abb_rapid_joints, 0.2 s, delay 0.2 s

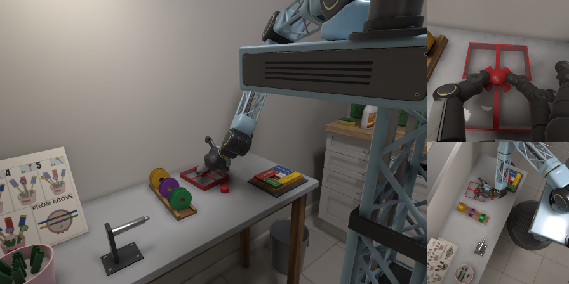R joints 36 92 28 118 -7 -66 46, 645 0 45, 75 2 -67, 3 -100 0, 27, tips 0 -26 176, 30 106 170, 0 24 178, -30 107 170. Torso joints 816. Camera -184 576 546, 75 -57 -34, -62 -78 -5
MoveAbsJ [36.5,91.8,27.8,118.0,-6.7,-65.7,46.1], vmax, fine, tool0;
g_MoveTo 26.8;
Set_thumb [0.0,-26.5,175.7];
Set_index [30.3,106.5,169.9];
Set_middle [0.0,23.6,177.9];
Set_ring [-30.3,106.7,170.5];
Set_torso [816.0];

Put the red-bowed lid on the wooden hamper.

MoveAbsJ [37.4,86.3,30.8,124.4,3.9,-67.0,45.9], vmax, fine, tool0;
g_MoveTo 12.2;
Set_thumb [0.0,-19.0,173.3];
Set_index [30.3,95.0,175.5];
Set_middle [0.0,10.8,174.1];
Set_ring [-30.3,99.7,174.5];
